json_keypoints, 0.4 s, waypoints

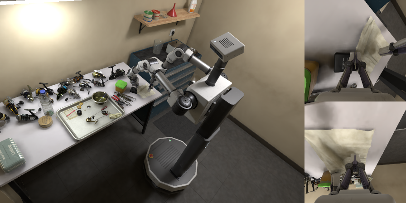R 560 -40 786, 2 43 -90, -99 10 2, 0. L 649 40 806, -1 -48 -88, -78 -54 31, 2. Camera -225 1028 1940, 40 -60 -70, -69 -70 21
{"right": {"points": [557.0, -91.1, 894.2, 569.8, -40.6, 785.6, 549.9, -38.6, 786.0]}, "left": {"points": [650.2, 97.6, 911.8, 640.1, 34.6, 809.6, 657.0, 46.2, 803.1]}}

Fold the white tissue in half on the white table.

{"right": {"points": [544.4, -90.6, 875.3, 557.3, -38.7, 767.4, 537.1, -37.0, 767.8]}, "left": {"points": [650.6, 97.0, 912.6, 641.0, 34.4, 810.2, 656.7, 45.2, 804.1]}}
